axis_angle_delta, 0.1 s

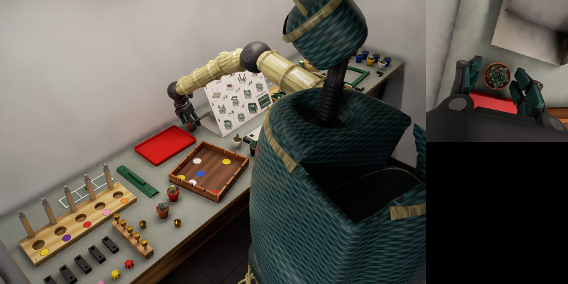R 958 -31 50, 11 -32 -94, -94 -33 0, 68. Base. Camera -468 555 1134, 70 -35 -62, -45 -89 0

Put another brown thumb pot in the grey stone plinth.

position: 0.0 -0.1 -0.1; rotation: 0.92 -0.38 -0.02 0.5; gripper: 4.5
base: 0.0 0.0 0.0
